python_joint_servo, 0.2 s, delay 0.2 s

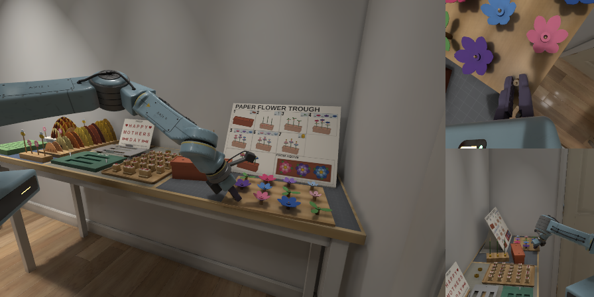R joints -24 78 -63 84 -52 -61 -63, 754 -80 803, 56 5 -83, 9 -100 0, 9. Torso joints 508. Camera 538 -556 1084, 33 91 -26, 94 -33 2
arm.servo_j([-0.418, 1.361, -1.104, 1.472, -0.906, -1.073, -1.097])
arm.gripper.move(0.009)
torso.move(0.508)

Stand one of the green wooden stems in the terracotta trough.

arm.servo_j([-0.294, 1.362, -1.083, 1.395, -0.884, -1.205, -1.221])
arm.gripper.move(0.000)
